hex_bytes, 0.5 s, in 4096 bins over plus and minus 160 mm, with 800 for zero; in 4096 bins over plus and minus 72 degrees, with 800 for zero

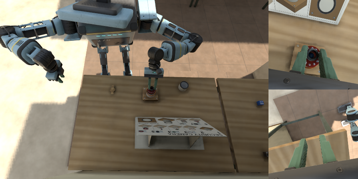R -418 856 451, 1 100 0, 7 0 100, 27. L 132 889 415, -3 77 -64, -100 1 5, 24. Base. Camera 1016, 2 91 41, 100 -2 0

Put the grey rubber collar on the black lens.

800800800800800800C217BB7EB846800800800CFF800800800
